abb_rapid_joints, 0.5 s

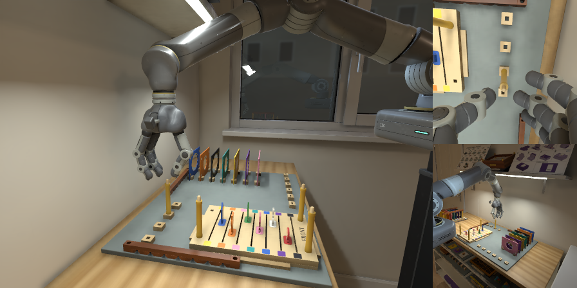R joints 15 60 27 63 -47 73 6, 768 -11 156, 0 0 -100, 97 -24 0, 24, tips 0 -25 176, 30 37 178, 0 22 178, -30 37 178. Torso joints 834. Base. Camera 652 612 361, -3 -98 -21, -100 3 1
MoveAbsJ [14.6,60.1,26.8,62.8,-46.6,73.5,5.6], vmax, fine, tool0;
g_MoveTo 23.7;
Set_thumb [0.0,-24.8,175.9];
Set_index [30.3,36.6,178.4];
Set_middle [0.0,22.2,178.3];
Set_ring [-30.3,36.6,178.4];
Set_torso [833.7];
Set_base [0.0,0.0,0.0];

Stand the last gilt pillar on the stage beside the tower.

MoveAbsJ [14.1,63.2,26.0,62.7,-46.2,69.8,7.3], vmax, fine, tool0;
g_MoveTo 24.0;
Set_thumb [0.0,-25.1,176.4];
Set_index [30.3,36.7,178.4];
Set_ring [-30.3,36.7,178.4];
